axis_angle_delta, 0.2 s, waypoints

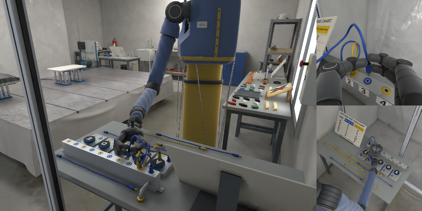R 936 -348 140, 99 15 -5, 15 -99 0, 3, tips 0 -16 158, 15 5 160, -15 14 161. Base. Camera 1641 -108 605, -93 -15 -34, -16 99 0

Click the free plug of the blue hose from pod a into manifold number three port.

position: -0.2 -0.1 -0.6; rotation: 0.56 0.78 -0.27 3.6; gripper: 0.0; thumb: 0.0 0.8 -0.4; index: 0.0 -0.5 -0.3; middle: 0.0 -0.8 -0.4
base: 0.0 0.0 0.0
